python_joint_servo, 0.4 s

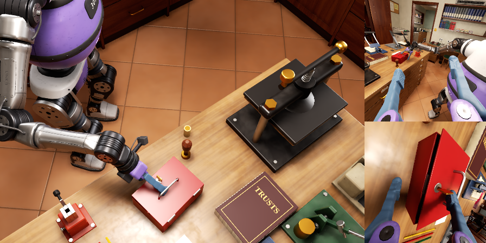R joints -2 55 16 92 -126 69 -65, 485 -604 64, 54 -7 -84, 70 -52 49, 100. L joints 55 19 -24 85 -57 88 -26, 486 62 374, -34 -94 -7, -86 28 43, 100. Torso joints 292. Camera 593 -1036 1161, -3 52 -86, 99 13 4
right.servo_j([-0.035, 0.959, 0.275, 1.609, -2.191, 1.212, -1.134])
right.gripper.move(0.100)
left.servo_j([0.956, 0.336, -0.411, 1.478, -1.001, 1.529, -0.455])
left.gripper.move(0.100)
torso.move(0.292)

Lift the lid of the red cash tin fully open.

right.servo_j([0.108, 1.020, 0.195, 1.526, -2.121, 1.308, -1.143])
left.servo_j([0.957, 0.336, -0.412, 1.477, -1.001, 1.529, -0.456])
